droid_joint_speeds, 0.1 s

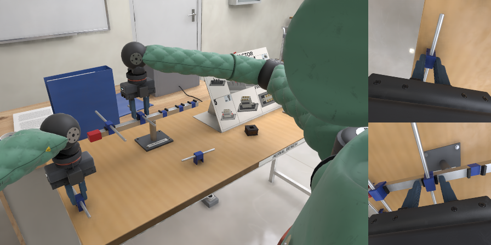R joints 90 52 -78 105 93 -101 69, 766 -283 136, 0 1 -100, -28 -96 -1, 40. L joints 92 36 -91 115 -89 89 -116, 676 50 38, 0 0 -100, -25 -97 0, 19. Torso joints 539. Base. Camera 103 304 560, 55 -69 -47, -79 -61 -2

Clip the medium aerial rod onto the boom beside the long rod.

[0.07, 0.01, 0.06, 0.01, 0.07, -0.09, 0.02, 0.64, 0.07, 0.01, 0.06, 0.01, 0.09, 0.07, 0.00, 1.00, 0.001, 0.000, 0.000, 0.00]
